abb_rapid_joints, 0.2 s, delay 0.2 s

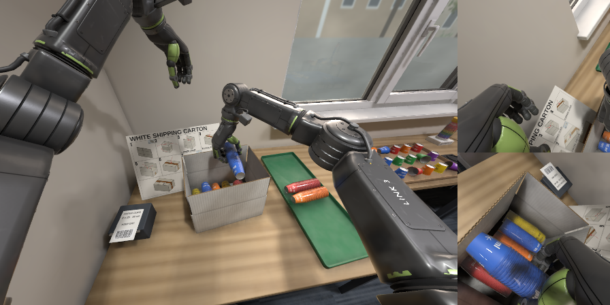R joints 96 11 -84 57 102 -92 -55, 553 -55 252, 8 -40 -91, -19 89 -41, 42, tips 15 16 125, 21 73 125, 4 74 125, -13 73 121, -28 72 109. L joints 112 9 -59 41 71 -95 10, 619 94 504, -5 1 -100, -93 35 5, 46, tips 15 -16 124, 21 -77 125, 4 -77 125, -13 -78 122, -27 -80 109. Torso joints 416. Base. Head -5 38. Camera 111 -7 618, 79 -6 -62, -8 -100 0
T_ROB_R: MoveAbsJ [96.1,11.1,-84.4,56.7,101.9,-91.8,-54.8], vmax, fine, tool0;
T_ROB_R: g_MoveTo 42.4;
T_ROB_R: Set_thumb [15.1,16.1,124.6];
T_ROB_R: Set_index [20.7,73.5,124.7];
T_ROB_R: Set_middle [3.7,73.5,125.4];
T_ROB_R: Set_ring [-12.5,72.8,121.1];
T_ROB_R: Set_little [-27.6,71.6,109.4];
T_ROB_L: MoveAbsJ [112.4,9.3,-58.9,40.6,71.2,-95.2,10.0], vmax, fine, tool0;
T_ROB_L: g_MoveTo 45.7;
T_ROB_L: Set_thumb [15.2,-16.5,124.4];
T_ROB_L: Set_index [20.9,-77.0,125.2];
T_ROB_L: Set_middle [3.8,-77.3,125.0];
T_ROB_L: Set_ring [-12.8,-78.3,121.6];
T_ROB_L: Set_little [-27.2,-80.2,109.4];
Set_torso [415.8];
Set_base [0.0,0.0,0.0];
Set_head [-4.7,37.8];

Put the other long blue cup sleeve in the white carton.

T_ROB_R: MoveAbsJ [87.3,9.7,-88.1,58.7,99.5,-80.8,-54.2], vmax, fine, tool0;
T_ROB_R: g_MoveTo 27.8;
T_ROB_R: Set_thumb [14.8,26.0,123.5];
T_ROB_R: Set_index [20.3,67.8,123.5];
T_ROB_R: Set_middle [3.8,71.0,124.5];
T_ROB_R: Set_ring [-12.4,71.5,121.3];
T_ROB_R: Set_little [-27.5,72.0,109.4];
T_ROB_L: MoveAbsJ [112.8,8.9,-58.8,39.8,71.3,-95.3,9.6], vmax, fine, tool0;
T_ROB_L: g_MoveTo 45.9;
T_ROB_L: Set_thumb [15.4,-16.3,124.4];
T_ROB_L: Set_index [20.9,-77.6,125.5];
T_ROB_L: Set_middle [3.9,-76.9,125.7];
T_ROB_L: Set_ring [-12.8,-78.1,121.5];
T_ROB_L: Set_little [-27.3,-80.1,109.5];
Set_torso [413.5];
Set_head [-4.8,37.8];
